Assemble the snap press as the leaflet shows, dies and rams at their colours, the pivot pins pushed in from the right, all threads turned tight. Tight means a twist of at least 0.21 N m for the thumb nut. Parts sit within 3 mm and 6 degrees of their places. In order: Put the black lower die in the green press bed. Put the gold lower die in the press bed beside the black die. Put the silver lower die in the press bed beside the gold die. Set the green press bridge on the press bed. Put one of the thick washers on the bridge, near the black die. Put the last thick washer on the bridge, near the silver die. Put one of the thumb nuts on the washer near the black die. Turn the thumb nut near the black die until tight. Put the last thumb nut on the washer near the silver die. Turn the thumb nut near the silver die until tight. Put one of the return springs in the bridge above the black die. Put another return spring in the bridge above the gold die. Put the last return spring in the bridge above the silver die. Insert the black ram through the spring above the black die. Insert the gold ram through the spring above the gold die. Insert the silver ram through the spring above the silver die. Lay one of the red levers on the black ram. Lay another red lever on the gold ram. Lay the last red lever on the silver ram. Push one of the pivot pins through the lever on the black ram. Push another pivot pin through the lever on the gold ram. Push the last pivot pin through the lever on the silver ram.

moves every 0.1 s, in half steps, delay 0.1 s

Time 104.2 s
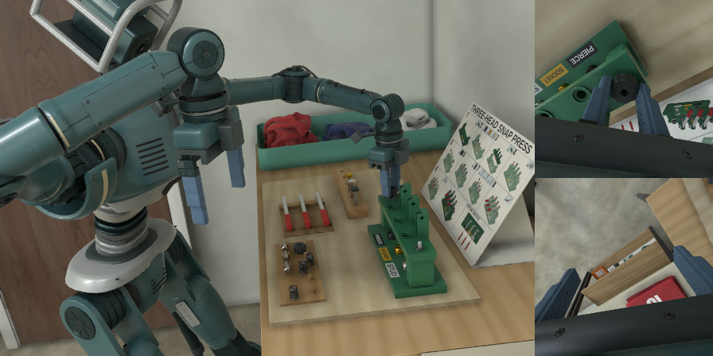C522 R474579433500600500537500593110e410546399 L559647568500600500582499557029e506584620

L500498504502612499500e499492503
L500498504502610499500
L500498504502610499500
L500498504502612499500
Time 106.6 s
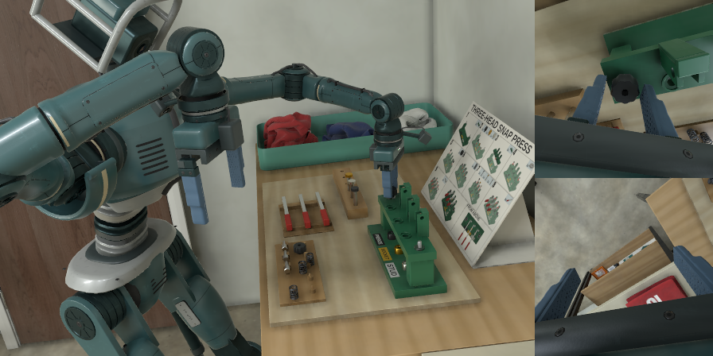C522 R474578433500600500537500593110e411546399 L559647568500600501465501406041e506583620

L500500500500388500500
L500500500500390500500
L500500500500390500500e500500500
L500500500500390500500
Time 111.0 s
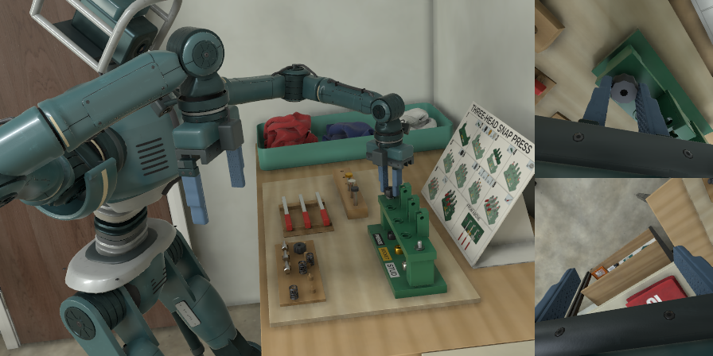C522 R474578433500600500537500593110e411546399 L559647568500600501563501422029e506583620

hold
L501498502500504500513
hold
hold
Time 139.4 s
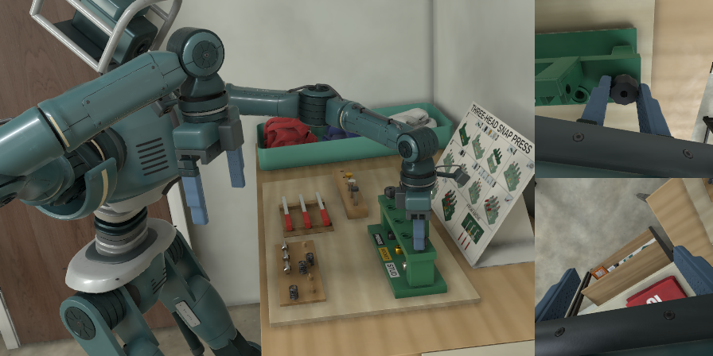C522 R474579433500600500537500593110e411546399 L562647505500600501457501410031e518585565

L503498501499566498500
hold
hold
hold
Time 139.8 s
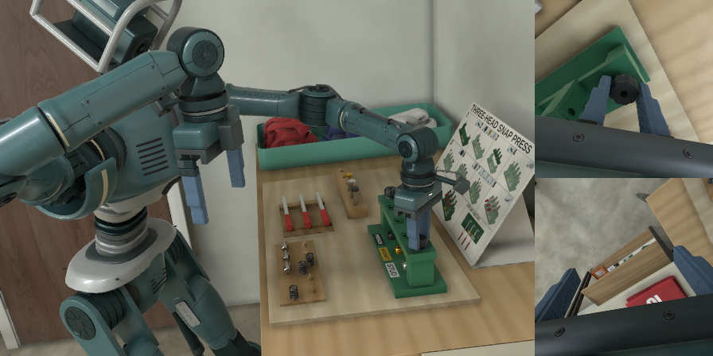C522 R474578433500600500537500593110e411546399 L562647505500600501433501426031e518585565

L503498501500500500510
hold
hold
hold
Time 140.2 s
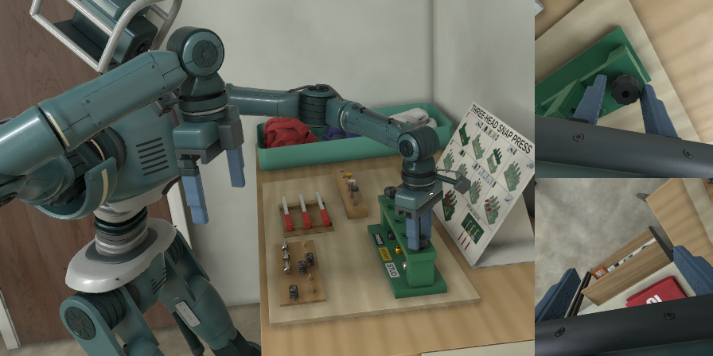C522 R474578433500600500537500593110e411546399 L562647505500600501433501426041e518585565

L499500498500474500500
L500500500500432500500e501494502
L498500501500400500500
L500500500500390500500
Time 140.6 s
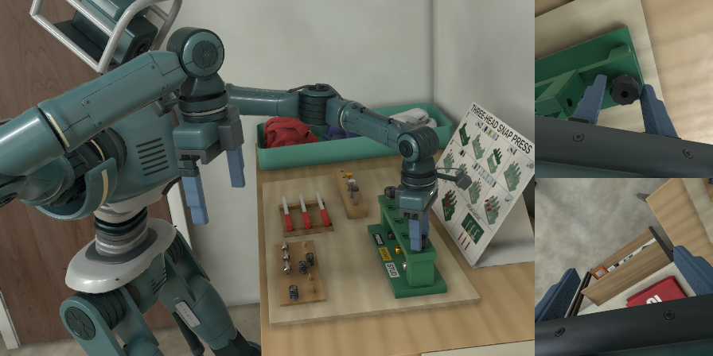C522 R474579433500600500537500593110e411546399 L562647505500600501470501405041e518585565

L499500498500390500500
L500500500500388500500
L500500500500390500500
L500502500500390500500e500496500
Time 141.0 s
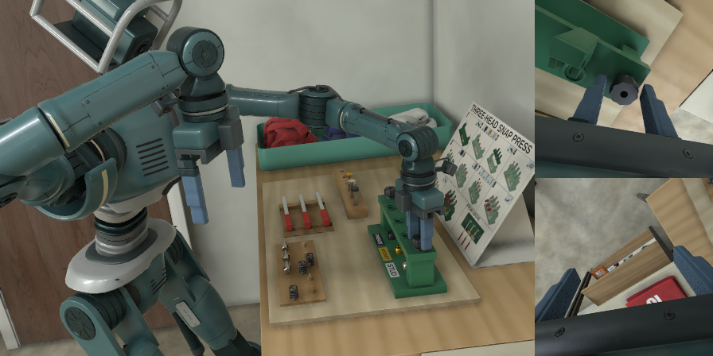C522 R474578433500600500537500593110e411546399 L562647505501600501549500413041e518586565

L500500500500388500500
L500498500500388500500
L498502501501390502500
L500502500501390502500
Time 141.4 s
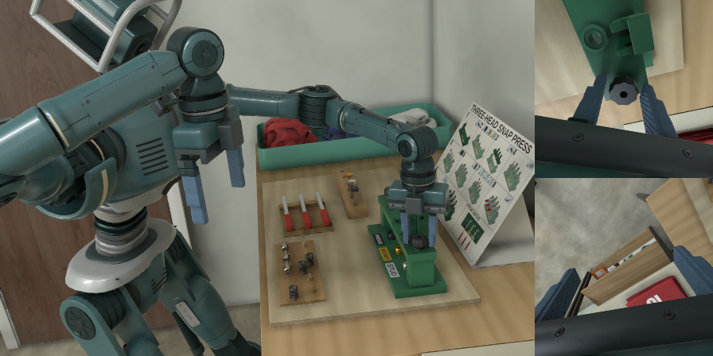C522 R474578433500600500537500593110e411546399 L562647505501600501594499466041e518586565

L500500500500388500500
L500498500500388500500e499500503
L500500500500390500500
L500500500500388500500
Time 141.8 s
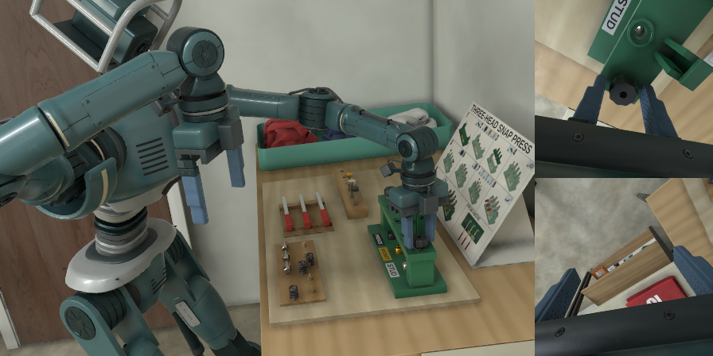C522 R474578433500600500537500593110e411546399 L562647505501600501589499545041e518587565

L500500500500390500500e500502500
L500500500500390500500
L500500500500388500500
L500502500498390501500
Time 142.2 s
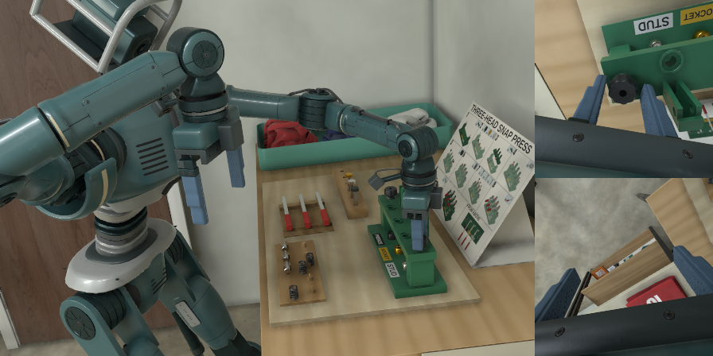C522 R474579433500600500537500593110e411546399 L562647505501600501528499596041e518587565

L500500500500390500500e500500500
L500500500500390500500
L500498500500390500500
L500500500500390500500
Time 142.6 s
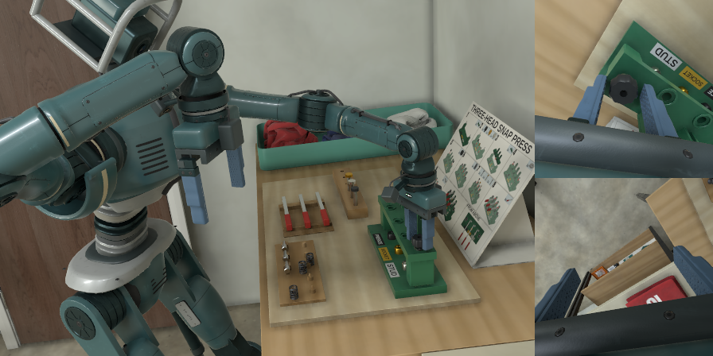C522 R474578433500600500537500593110e411546399 L562647505501600501450499586041e517588565

L500500500500388500500e500502500
L500500500500388500500
L500500500500388500500
L500502500500388500500
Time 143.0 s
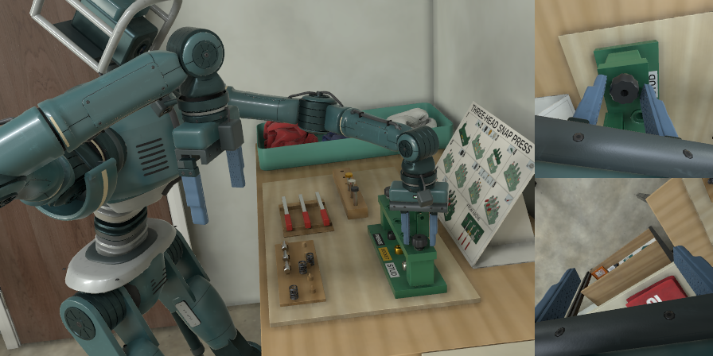C522 R474578433500600500537500593110e411546399 L562647505501600501403500522041e517589564

L500500500500412500500
L500498500500456500500
L500500500
hold
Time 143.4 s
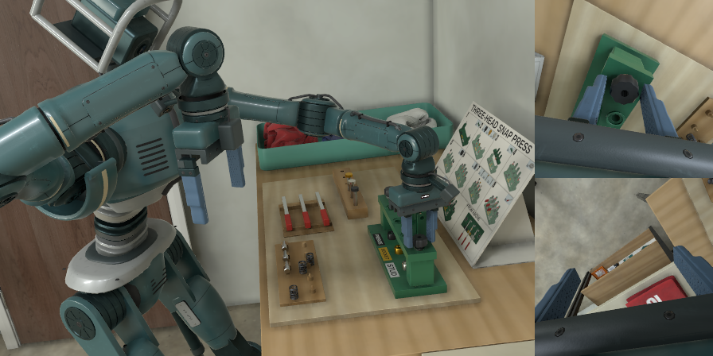C522 R474578433500600500537500593110e411546399 L562647505500600501404501472041e517591564

L500500500500500500460
L500500500
hold
hold
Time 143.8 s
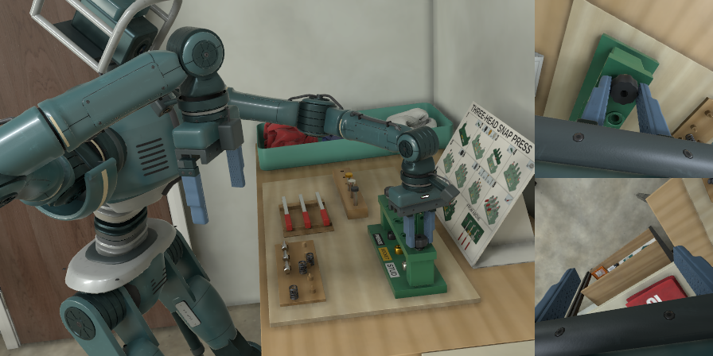C522 R474578433500600500537500593110e411546399 L562647505500600501404500472030e517591564

hold
hold
L501500502500526500500e502492504
L501500502499568498500
L500500500499598498500
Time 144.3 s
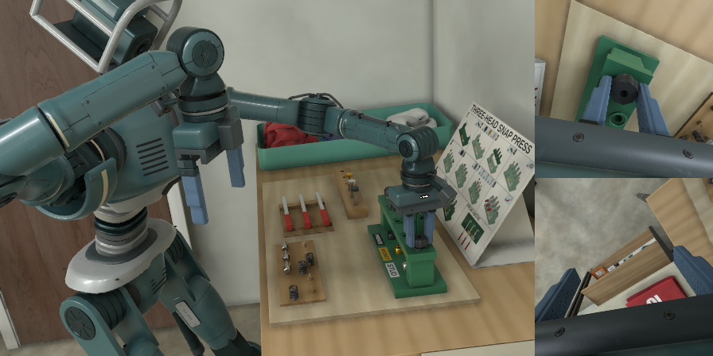C522 R474578433500600500537500593110e411546399 L562647505500600501401500486029e517590564

L500500500500610500500
L500500500500612500500e502490499
L500500500500612500500
L500500500500610500500
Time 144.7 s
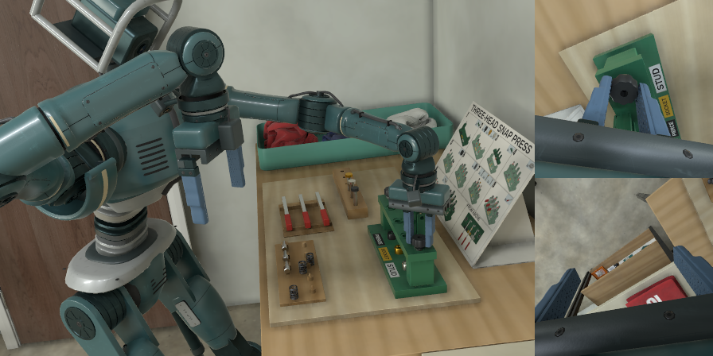C522 R474578433500600500537500593110e411546399 L562647505500600501427500568029e517589564

L500500500500612500500
L500500500500610500500
L500500500500612500500e501490502
L501500502500612500500
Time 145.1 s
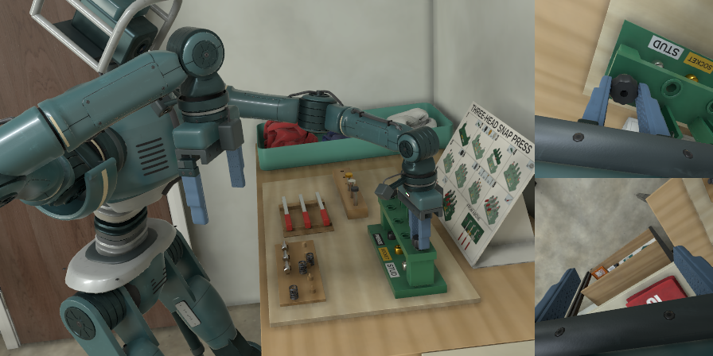C522 R474578433500600500537500593110e411546399 L562647504500600501500499600029e517588564

L499500503500610500500
L499500503500612500500
L499500503500612500500
L499500503500610500500e502492504
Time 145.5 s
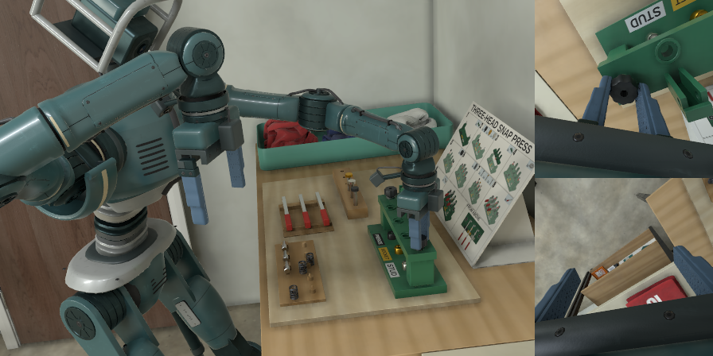C522 R474579433500600500537500593110e411546399 L562647504500600501573499568029e517588564

L499500503500612500500
L499500503500612500500
L501500502500612500500
L501498502500610500500e499494503
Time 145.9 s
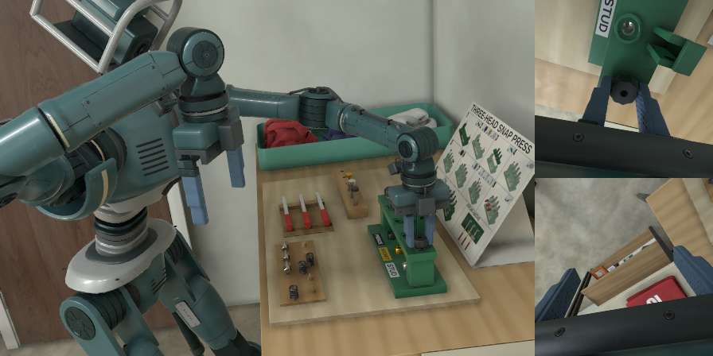C522 R474579433500600500537500593110e411546399 L562647504500600501600500504029e518587565

L501498502500612500500
L501498502500612500500
L501498502499610498500
L501498502499610498500e502494504
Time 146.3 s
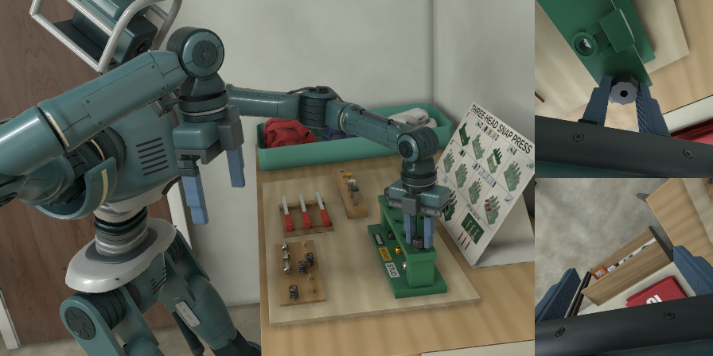C522 R474579433500600500537500593110e411546399 L562647504500600501564500423029e518586565

L501498502499612498500
L501498502499612498500
L501498502499612498500
L501498502500610500500e502492499
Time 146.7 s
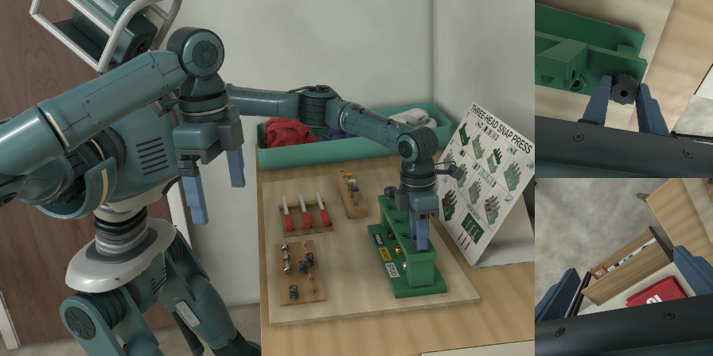C522 R474579433500600500537500593110e410546399 L562647504500600501497501400029e518586565

L501498502500610500500
L501498502500588500500
L501498502500544500500
hold
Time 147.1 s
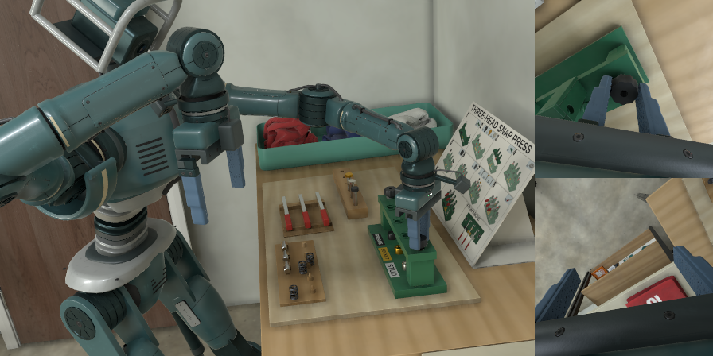C522 R474578433500600500537500593110e411546399 L562647505500600501434501425029e518585565

hold
L501498502500500500512
hold
hold
